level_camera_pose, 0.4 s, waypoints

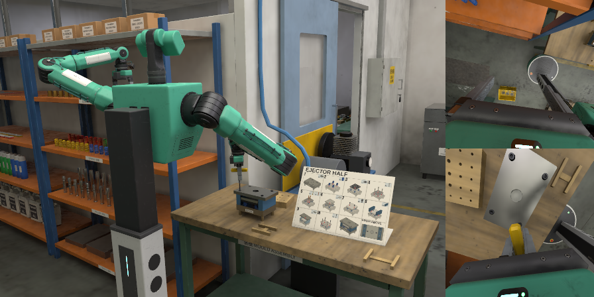R 68 568 1878, 4 100 -1, -7 -1 -100, 15. L -536 131 2058, 0 100 0, 82 0 -58, 110. Base. Camera 773, -1 22 98, 100 4 0
R517642719504600499493499400015 L366533764500600500582500442110 B500500500

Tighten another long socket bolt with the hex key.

R517642720503600502576499435000 B500501500
